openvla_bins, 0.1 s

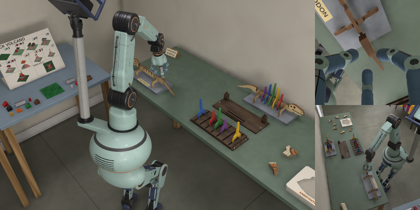R 24 -192 2071, 14 72 68, 94 12 -32, 32, tips 0 -24 147, 21 12 147, -21 12 147. Base. Camera 1282, -5 -77 -64

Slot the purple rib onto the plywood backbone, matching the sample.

136 132 118 129 130 127 43 128 129 127 128 128 128 128 128 128 128 128 128
